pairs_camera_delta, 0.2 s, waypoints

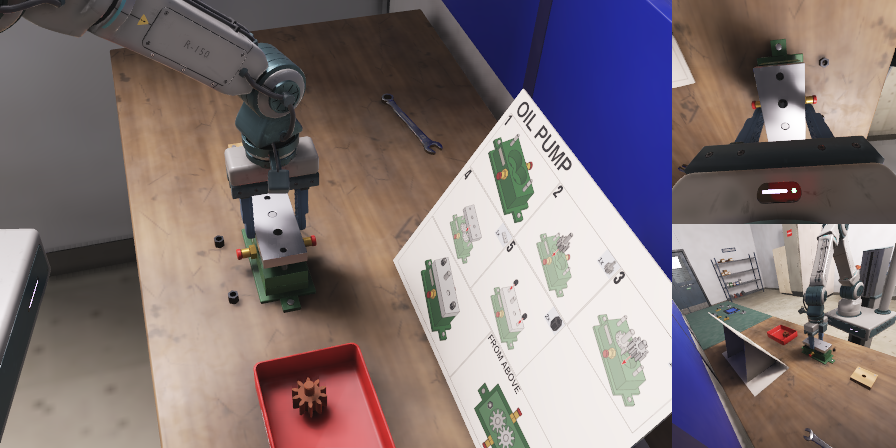R -81 -1 1094, -1 73 68, -97 16 -19, 58. Camera 830, 1 -72 -69

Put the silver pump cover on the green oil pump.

position x=+0 y=+10 z=+10 rotation rx=+0.0 ry=+0.0 rz=-0.1 grip=-10
